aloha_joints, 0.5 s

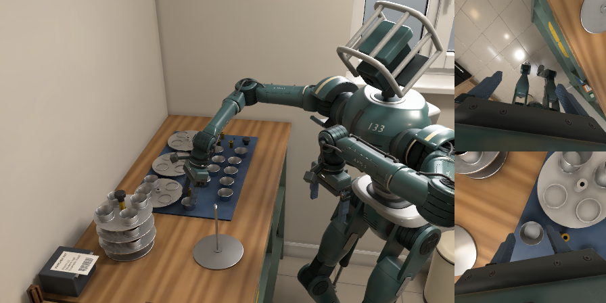R joints 86 57 -100 91 -106 63 43, 557 -334 63, 33 -3 -94, -6 -100 1, 64. L joints 109 42 -89 126 110 -93 84, 329 126 235, 0 0 -100, 0 -100 0, 110. Torso joints 416. Base. Camera 1014 917 1021, -38 -77 -51, -89 46 -4
[1.901, 0.736, -1.552, 2.193, 1.911, -1.621, 1.469, 1.00, 1.505, 0.989, -1.738, 1.584, -1.850, 1.097, 0.745, 0.58, 0.416, 0.000, 0.000, 0.000]

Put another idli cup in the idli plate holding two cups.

[1.901, 0.736, -1.552, 2.194, 1.911, -1.621, 1.469, 1.00, 1.456, 0.977, -1.748, 1.560, -1.879, 1.045, 0.755, 0.58, 0.416, 0.000, 0.000, 0.000]
